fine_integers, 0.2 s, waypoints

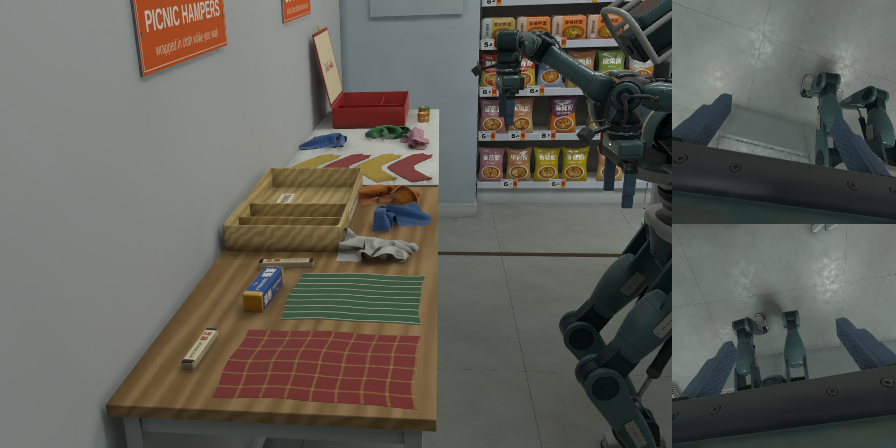R 385 -160 291, 0 0 -100, 0 -100 0, 110. L 247 405 237, 0 0 -100, 0 -100 0, 110. Base. Camera 744 1866 706, 6 -94 -34, -100 -5 -4
38460,-16049,29103,-31399,-11,-3,11000,24657,40501,23700,-31405,-2,-4,11000,0,0,0

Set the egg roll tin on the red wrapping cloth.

38466,-15981,29124,-31409,-11,3,11000,24665,40565,23680,-31415,-1,1,11000,524,862,-18
